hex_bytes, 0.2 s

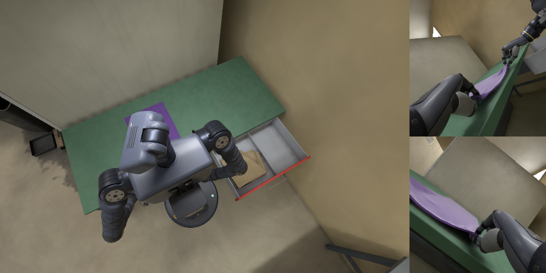R -128 1336 385, -43 71 56, -44 -71 56, 0, tips 15 42 123, 17 51 125, 6 45 63, -10 43 56, -22 42 51. L -354 1336 257, 32 71 63, -32 71 -63, 0, tips 11 -47 120, 17 -54 124, 7 -45 63, -10 -43 56, -22 -42 51. Base. Camera 2183, 1 92 38, 100 -1 0

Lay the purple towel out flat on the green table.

8027CF7F7800800800FFF800800800800800800800800800800800800800800800822821808800800800FFF800800800800800800800800800800800800800800800800800800
